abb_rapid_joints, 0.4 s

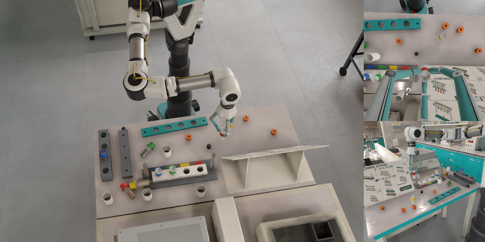R joints 78 30 -81 103 80 -95 27, 572 -58 200, 1 0 -100, 70 71 1, 23, tips 0 -15 199, 16 10 199, -17 10 200. Torso joints 492. Base. Camera 1296 -630 1624, -50 25 -83, 44 90 1
MoveAbsJ [78.3,29.6,-81.1,103.3,80.0,-94.9,27.2], vmax, fine, tool0;
g_MoveTo 23.2;
Set_thumb [0.0,-15.3,199.5];
Set_index [15.7,10.2,199.1];
Set_middle [-17.1,10.4,199.5];
Set_torso [491.6];
Set_base [0.0,0.0,0.0];

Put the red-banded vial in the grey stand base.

MoveAbsJ [82.2,37.5,-78.7,99.4,84.2,-97.0,15.6], vmax, fine, tool0;
g_MoveTo 8.6;
Set_thumb [0.0,-6.1,196.6];
Set_index [5.3,3.7,195.4];
Set_middle [-5.6,1.9,195.5];
Set_torso [490.6];
Set_base [-0.1,0.1,0.0];
